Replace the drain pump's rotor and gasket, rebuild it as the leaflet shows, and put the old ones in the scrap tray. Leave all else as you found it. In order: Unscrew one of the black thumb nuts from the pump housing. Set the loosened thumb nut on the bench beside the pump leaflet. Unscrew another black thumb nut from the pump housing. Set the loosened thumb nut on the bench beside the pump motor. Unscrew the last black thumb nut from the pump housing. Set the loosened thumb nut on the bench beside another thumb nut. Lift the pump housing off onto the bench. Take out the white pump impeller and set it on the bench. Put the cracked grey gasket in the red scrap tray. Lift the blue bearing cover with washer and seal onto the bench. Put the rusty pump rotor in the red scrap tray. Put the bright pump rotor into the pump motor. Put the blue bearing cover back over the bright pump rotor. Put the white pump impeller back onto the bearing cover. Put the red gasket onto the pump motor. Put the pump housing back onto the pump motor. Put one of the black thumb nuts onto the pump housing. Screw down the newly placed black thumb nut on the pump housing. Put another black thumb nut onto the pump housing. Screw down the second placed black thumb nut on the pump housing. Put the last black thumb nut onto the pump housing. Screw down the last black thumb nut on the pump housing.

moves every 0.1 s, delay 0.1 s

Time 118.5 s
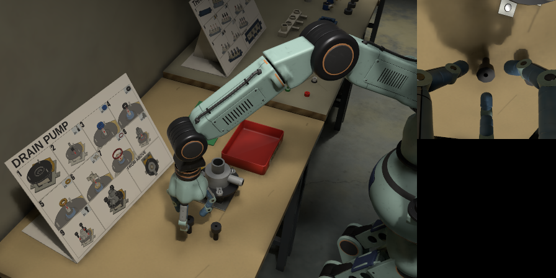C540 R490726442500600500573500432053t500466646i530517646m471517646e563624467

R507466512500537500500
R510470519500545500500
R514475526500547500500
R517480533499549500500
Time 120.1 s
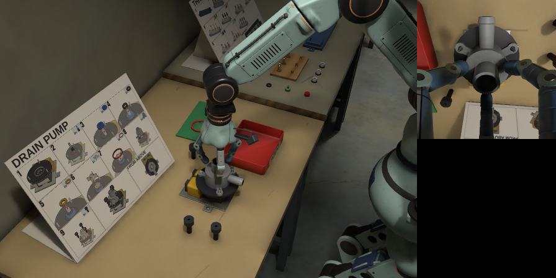C540 R507714475500600500418500442053t500466646i530517646m471517646e578601485

hold
Rt500504500i496498500m504498500
hold
Ri496498500
Rt500504500i496498500m504498500
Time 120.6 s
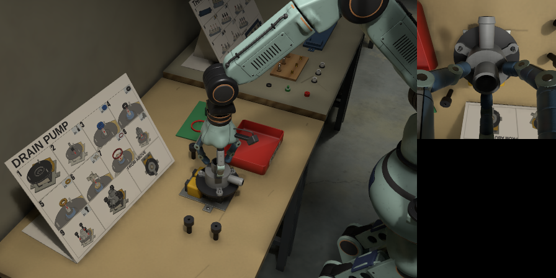C540 R507714475500600500419500442046t500469646i527516646m474515646e578602485

Ri496498500m503498500
Rt500504500i496498500m503498500
Rt500504500i496497500m503498500
Ri496497500m503498500
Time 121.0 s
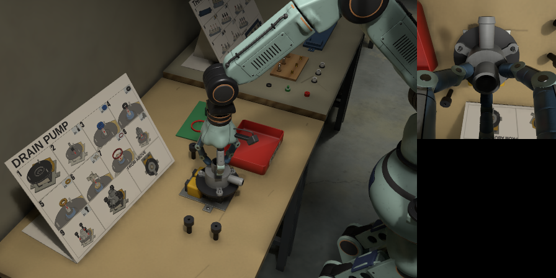C540 R507714475500600500419500442038t500473646i522513646m477513646e578602485

Rt500504500i496497500m503498500
Rt500504501i499500500m504498501
Rt500502499i495497498m504498498
Rt500509496i486492493m513492494
R500501500t500513493i481489490m517490490
Rt500513495i483490491m516491492
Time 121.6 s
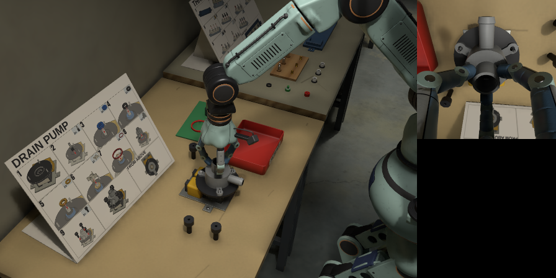C540 R508714475500600500419500442031t500476646i520511646m480512646e578601485

Rt500512495
hold
R500495500
R500487500
R500480500
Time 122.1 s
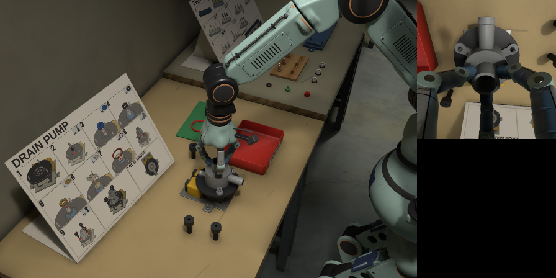C540 R508714475500600500419500442030t500477646i519511646m480511646e578601485

R500476500
R500477496
R499481490
R497487479
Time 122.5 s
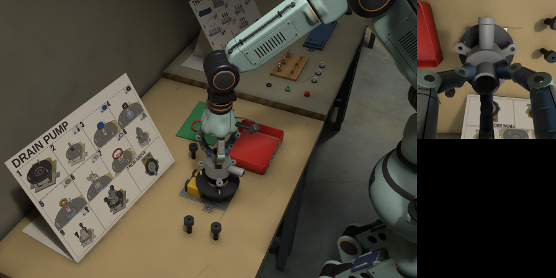C540 R508704475500600500419500442030t500477646i519511646m480511646e582598485

R494491465
R493495453
R492499446
R492503444
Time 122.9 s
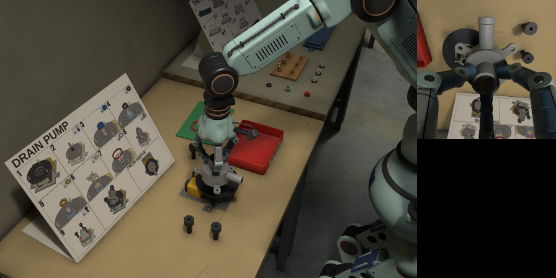C540 R505700460500600501419500442030t500477646i519511646m480511646e581599479

R491505444
R492509447t500514494i482489491m517489491
R493512451t500513494i483490491m516490491
R494516456t500515494i481488490m518489490
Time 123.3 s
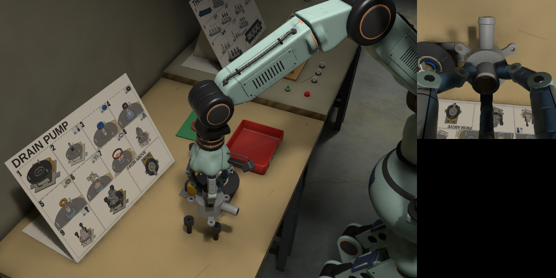C540 R502702437500600501419501442030t500477646i519511646m480511646e576606467

R494519461t500517492i479487488m521488488
R495523468t500518492i478487487m522487488
R496526475
R497529481
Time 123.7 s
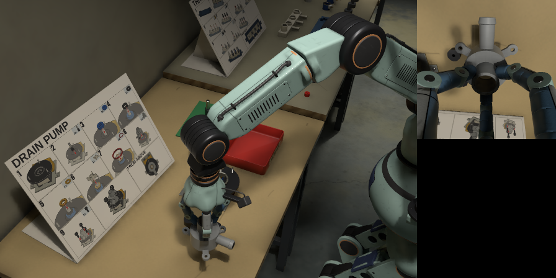C540 R499711420500600501419501442029t500477646i518511646m480511646e571617457

R498531488t500516493i481488489m519489489
R499529493t500512495i486490493m515491493
R500521497
R500515499
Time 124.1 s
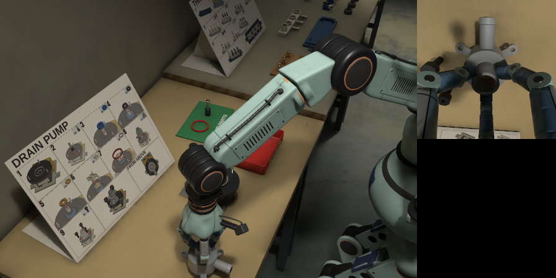C540 R498723413500600501419501442029t500476646i519511646m480511646e567625452

R500512500
R500508500
R500503500
Rt500513494i484490491m516490491
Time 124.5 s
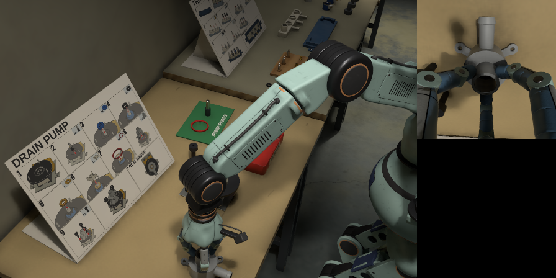C540 R498729413500600500419500442030t500476646i519510646m480511646e566628452

Rt500515493i481489490m518489490
Rt500517492i479487488m521487488
R500501500500501500500t500509497i489493495m511493495
R500501500500502500500t500500501i500500501m500500501
R500501500500503500500t500498500i502501500m498501500
R500502500500504500500t500496500i504502500m496502500
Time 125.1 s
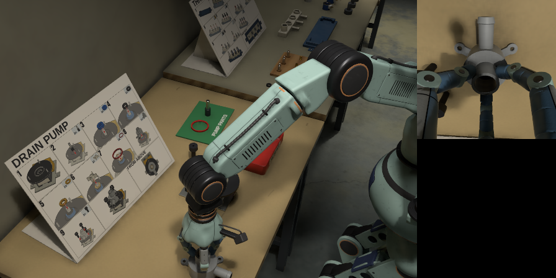C540 R498729413500600500418500443031t500476646i519511646m480511646e566627452

R500497500t500489499i511506499m491505499
R500488501500501500500t500486500i514508500m487507500
R500480501t500491500i510506500m491506500
R501476502
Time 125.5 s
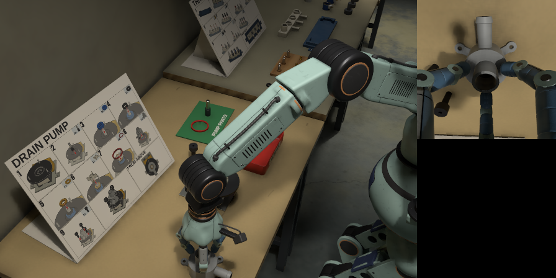C540 R498727413500600500416500446050t500466646i528516646m472516646e567626452

R501474507500498500500i501501500
R502476516500495500500
R504478526500493500500
R505482536500492500500
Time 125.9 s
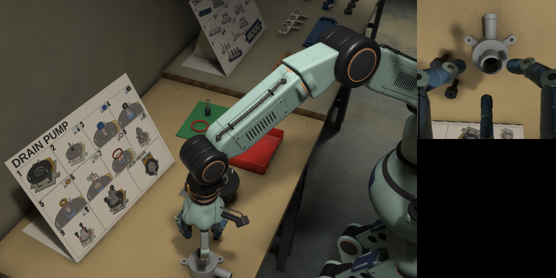C540 R499716417500600500418500443060t500462646i533519646m467519646e569619455

R506485544500491499500
R507489551500491499500
R508492554501491500500
R508495555501491500500
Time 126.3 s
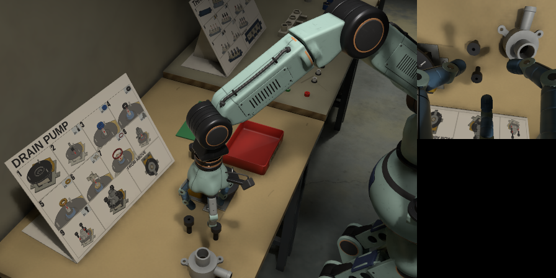C540 R502710435500600499426499433060t500462646i533519646m467519646e574609467

R508497556501491499500
R508499556500491499500
R507502552500491500500
R507505545501492500500
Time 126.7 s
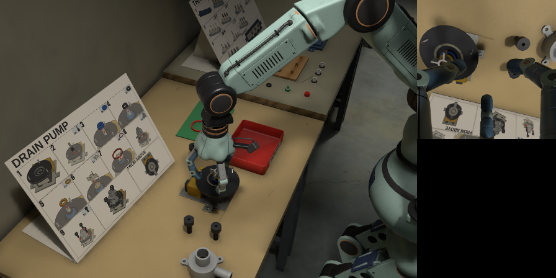C540 R505708459500600499436499423060t500462646i533519646m467519646e578602479

R505508533501493500500
R503510520501495500500
R501509509
R500505503
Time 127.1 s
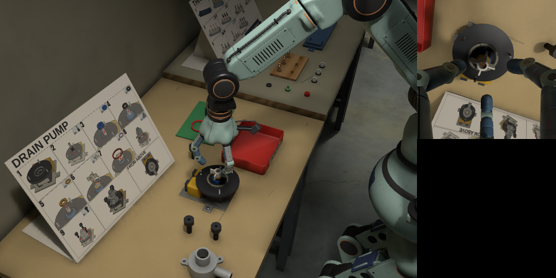C540 R507711474499600500444499417060t500462646i533519646m467519646e580600485

hold
hold
hold
R501506500500493499500
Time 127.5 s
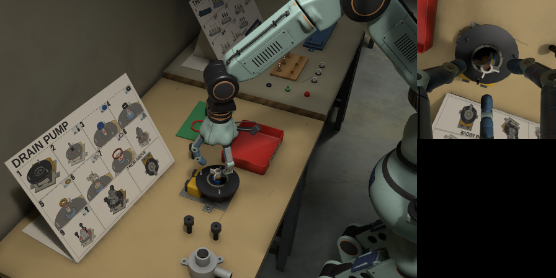C540 R508713475500600500444500417060t500462646i533519646m467519646e579601486

R501512502500488499500
R500516502500489500500
R500516501500492500500
R501513500
